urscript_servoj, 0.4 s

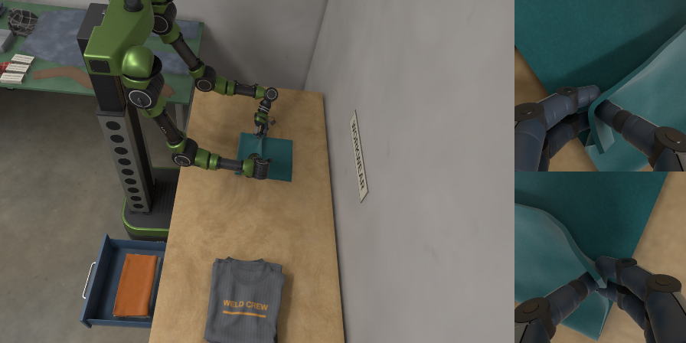R joints 8 14 76 55 -105 71, 539 -155 841, 4 30 -95, 28 -92 -28, 0, tips 0 -6 145, 12 4 147, -12 4 147. L joints -4 24 62 50 -107 56, 575 66 841, 4 -31 -95, -63 -74 21, 0, tips 0 3 141, 12 -8 145, -12 -6 144. Torso joints 683. Base. Camera 383 -1261 2432, 9 56 -82, 99 -1 10
servoj([0.1395, 0.2505, 1.3258, 0.9630, -1.8376, 1.2473]) # right
rq_move(255) # right
set_thumb([0.000, -0.006, 0.145]) # right
set_index([0.012, 0.004, 0.147]) # right
set_middle([-0.012, 0.004, 0.147]) # right
servoj([-0.0626, 0.4249, 1.0829, 0.8755, -1.8640, 0.9712]) # left
rq_move(255) # left
set_thumb([0.000, 0.003, 0.141]) # left
set_index([0.012, -0.008, 0.145]) # left
set_middle([-0.012, -0.006, 0.144]) # left
set_torso([0.683])
set_base([0.000, 0.000, 0.0000])

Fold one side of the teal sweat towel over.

servoj([0.1452, 0.3014, 1.2237, 0.9721, -1.8297, 1.2411]) # right
set_thumb([0.000, 0.022, 0.128]) # right
set_index([0.012, -0.019, 0.133]) # right
set_middle([-0.012, -0.018, 0.135]) # right
servoj([-0.0600, 0.4900, 0.9500, 0.8744, -1.8467, 0.9433]) # left
set_thumb([0.000, -0.014, 0.131]) # left
set_index([0.012, 0.008, 0.137]) # left
set_middle([-0.012, 0.009, 0.137]) # left
